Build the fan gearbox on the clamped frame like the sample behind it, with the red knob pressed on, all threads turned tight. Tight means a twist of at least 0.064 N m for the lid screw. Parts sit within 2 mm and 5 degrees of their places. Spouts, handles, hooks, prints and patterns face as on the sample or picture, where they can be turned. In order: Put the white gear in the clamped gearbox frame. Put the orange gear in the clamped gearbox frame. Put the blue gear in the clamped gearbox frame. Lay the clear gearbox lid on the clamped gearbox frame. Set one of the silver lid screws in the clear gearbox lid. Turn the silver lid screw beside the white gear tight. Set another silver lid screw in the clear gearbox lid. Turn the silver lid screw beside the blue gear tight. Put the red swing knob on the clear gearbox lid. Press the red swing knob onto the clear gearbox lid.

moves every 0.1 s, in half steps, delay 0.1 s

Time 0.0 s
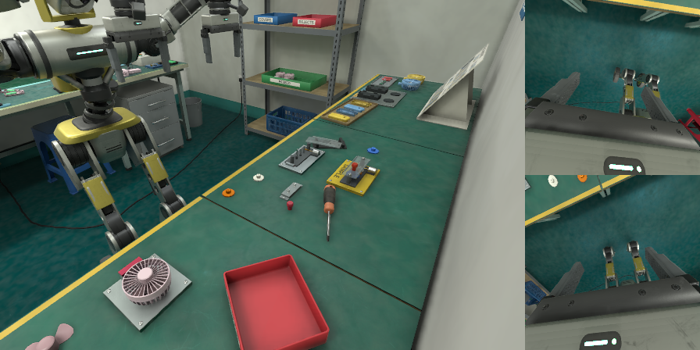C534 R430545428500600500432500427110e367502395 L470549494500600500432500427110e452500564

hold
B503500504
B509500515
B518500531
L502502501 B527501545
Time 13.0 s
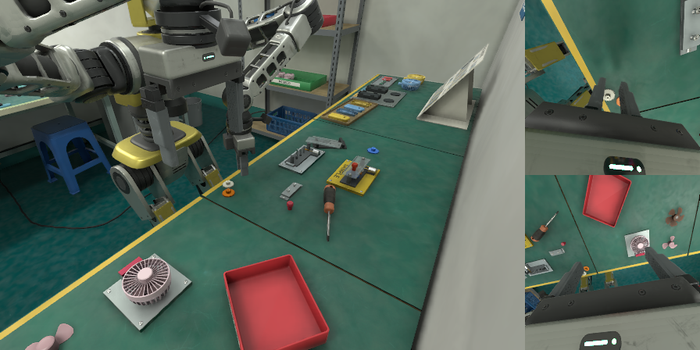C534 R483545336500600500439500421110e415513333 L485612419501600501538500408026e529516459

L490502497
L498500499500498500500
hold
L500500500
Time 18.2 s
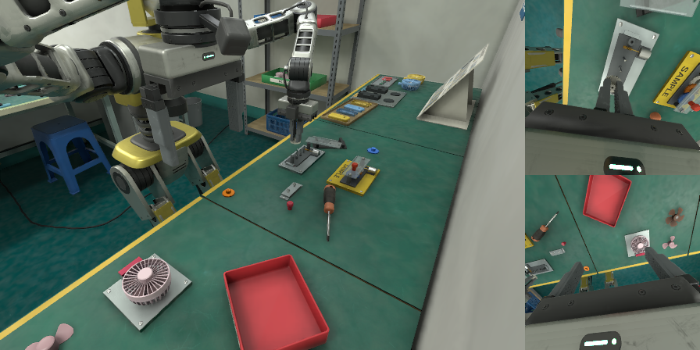C534 R483545336500600500439500421110e415513333 L534603454500600500582500443009e536524522

L525522516
L509522505
L500514500
hold
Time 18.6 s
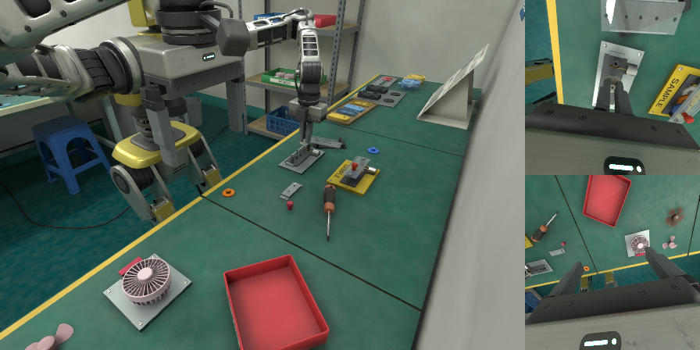C534 R483545336500600500439500421110e415513333 L537607456500600500580500441009e536528524

hold
hold
hold
L500502500500502500500
L500504500500504500500
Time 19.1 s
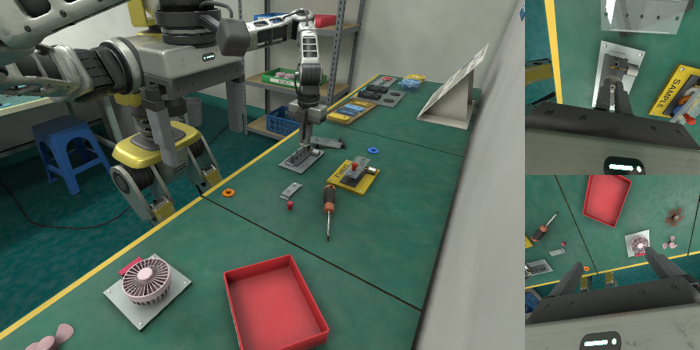C534 R483545336500600500439500421110e415513333 L537607456500600500580500440009e536528524

L500506500
L500508500
L500510500
L500510500
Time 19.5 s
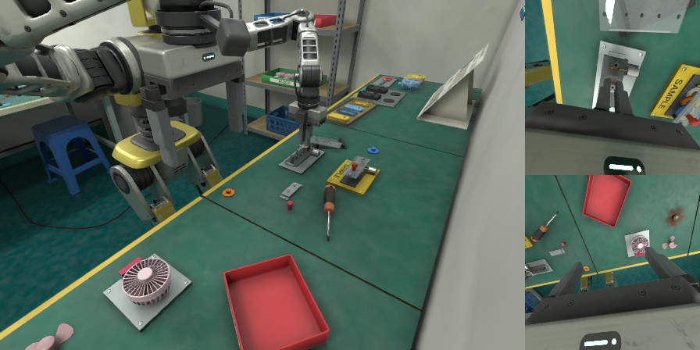C534 R483545336500600500439500421110e415513333 L537609456500600500579500439009e536528523

L500510500
L500500500
hold
hold
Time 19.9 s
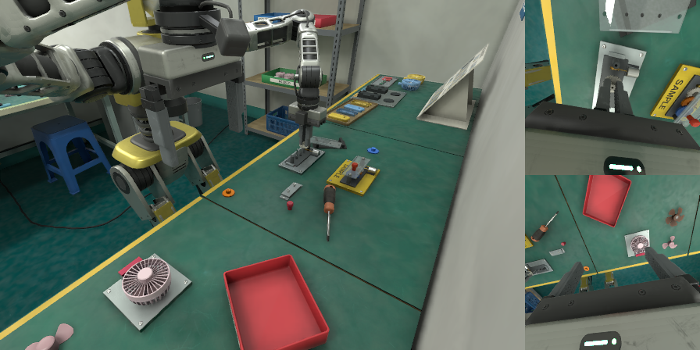C534 R483545336500600500439500421110e415513333 L537609456500600500579500439009e536528524

hold
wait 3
L499498502
L499496502
L500496500
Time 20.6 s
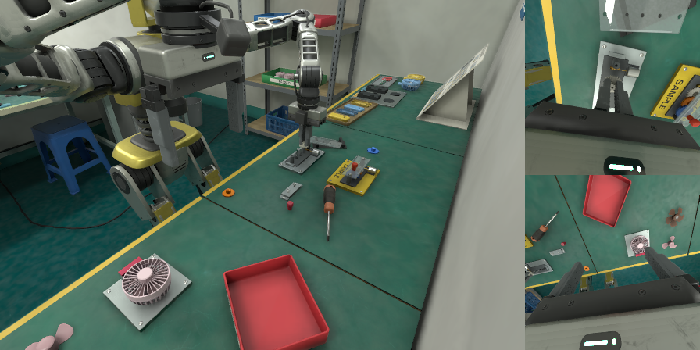C534 R483545336500600500439500421110e415513333 L537608456500600500579500439009e536528524

hold
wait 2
L502502501
L502504501
L501506503
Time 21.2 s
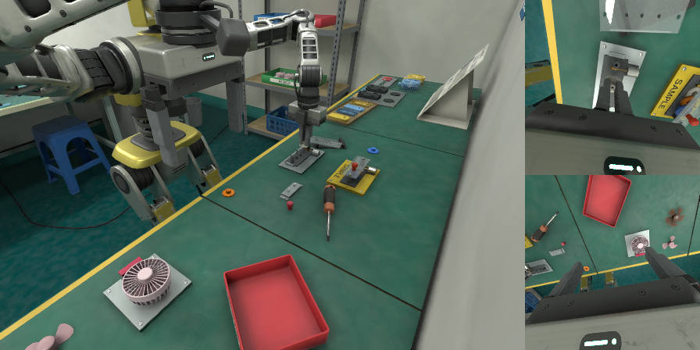C534 R483545336500600500439500421110e415513333 L537609456500600500579500439009e536528524

L499510502
L500512500
L500512500
L500510500
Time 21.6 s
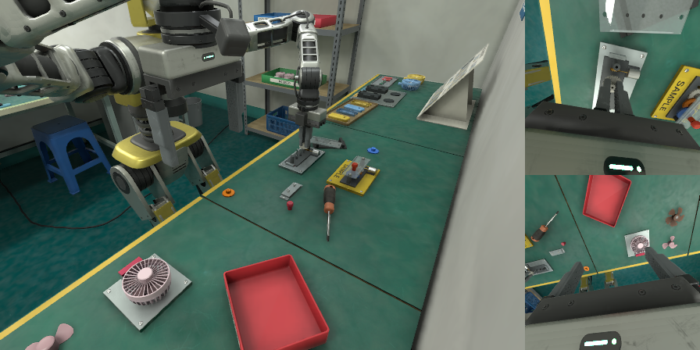C534 R483545336500600500439500421110e415513333 L537610456500600500579500439009e536529524

L500510500
L500510500
L500510500
L500510500
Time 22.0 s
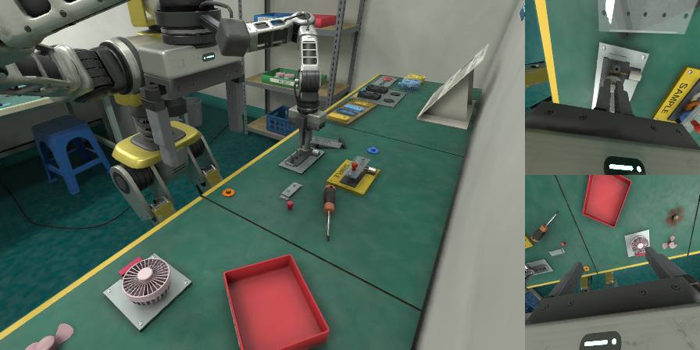C534 R483545336500600500439500421110e415513333 L537613456500600500579500439009e537530523

L500510500
L500510500
L500510500500500500511
hold
